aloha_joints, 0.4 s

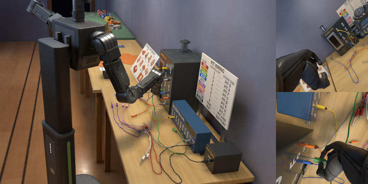R joints 13 14 -11 92 30 -74 161, 566 -164 164, 78 50 -37, -35 -14 -93, 2, tips 13 28 91, 18 47 93, 6 38 52, -9 36 47, -18 35 43. L joints 25 107 -54 135 21 -6 64, 401 300 353, 29 -17 -94, -82 47 -34, 13, tips 14 -22 90, 14 -58 92, 5 -37 62, -8 -34 55, -18 -33 50. Torso joints 932. Base. Camera -832 -1374 994, 64 65 -42, 73 -68 5
[0.434, 1.859, -0.940, 2.358, 0.360, -0.113, 1.110, 0.16, 0.014, -0.022, 0.090, 0.014, -0.058, 0.092, 0.005, -0.037, 0.062, -0.008, -0.034, 0.055, -0.018, -0.033, 0.050, 0.232, 0.239, -0.190, 1.599, 0.520, -1.283, 2.806, 0.02, 0.013, 0.028, 0.091, 0.018, 0.047, 0.093, 0.006, 0.038, 0.052, -0.009, 0.036, 0.047, -0.018, 0.035, 0.043, 0.932, 0.000, 0.000, 0.000]

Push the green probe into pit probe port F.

[0.434, 1.860, -0.940, 2.359, 0.361, -0.112, 1.110, 0.17, 0.014, -0.021, 0.090, 0.014, -0.058, 0.092, 0.005, -0.036, 0.062, -0.008, -0.034, 0.055, -0.018, -0.033, 0.050, 0.262, 0.251, -0.201, 1.556, 0.522, -1.261, 2.810, 0.00, 0.015, 0.037, 0.087, 0.017, 0.038, 0.087, 0.006, 0.038, 0.052, -0.009, 0.036, 0.047, -0.018, 0.035, 0.044, 0.932, 0.000, 0.000, 0.000]
